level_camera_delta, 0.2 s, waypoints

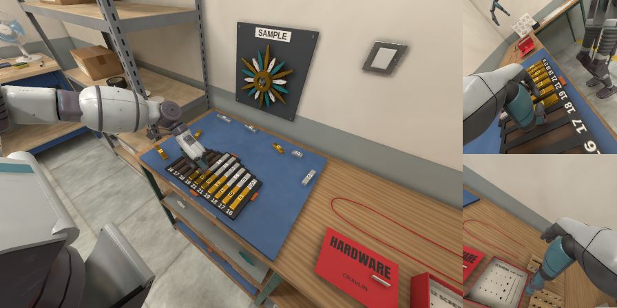R 606 299 10, 0 100 0, 63 0 78, 119, tips 21 -14 152, 30 130 154, 6 130 155. L -137 568 484, 11 99 -7, -80 13 59, 8, tips 25 -38 133, 26 -77 136, 9 -55 80. Base. Head 39 44. Camera 618, 0 70 71, 100 0 0

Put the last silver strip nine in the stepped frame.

R500500500 L530480500500499500501t500500500i500498500m500502509 B500500500
